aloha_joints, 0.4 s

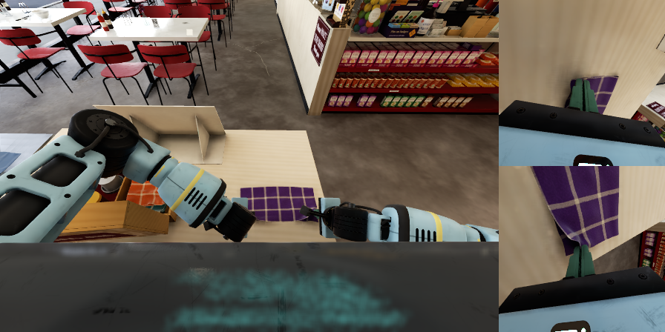R joints 52 56 -85 125 17 -71 -7, 368 -239 26, 50 -1 -87, 87 -2 50, 2. L joints 93 7 -129 111 -142 71 36, 367 27 26, 48 0 -88, 88 -1 48, 2. Torso joints 507. Base. Head 0 52. Camera 103 0 625, 62 0 -78, 0 -100 0
[1.627, 0.115, -2.255, 1.929, -2.476, 1.235, 0.624, 0.02, 0.903, 0.984, -1.482, 2.186, 0.290, -1.232, -0.128, 0.02, 0.507, 0.000, 0.000, 0.000, -0.002, 0.899]

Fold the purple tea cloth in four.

[1.675, 0.122, -2.244, 1.939, -2.433, 1.219, 0.603, 0.00, 0.937, 0.994, -1.463, 2.204, 0.339, -1.251, -0.151, 0.02, 0.506, 0.000, 0.000, 0.000, -0.004, 0.899]
